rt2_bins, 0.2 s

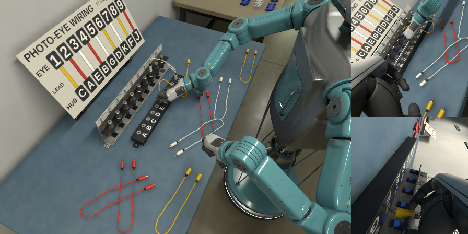R 647 -31 64, 83 -28 -48, 38 92 12, 1, tips 13 35 106, 19 56 107, 6 46 62. L 392 322 193, 0 0 -100, -70 71 0, 14, tips 17 -26 107, 17 -68 107, 6 -43 75. Base. Camera 455 705 909, 9 -59 -80, -99 -15 0

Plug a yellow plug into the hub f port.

0 128 128 130 128 128 128 255 127 122 132 127 133 133 128 128 128 128 128 128 128 128 128 218 128 128 128 128 128 128 128 128 128 128 128 128
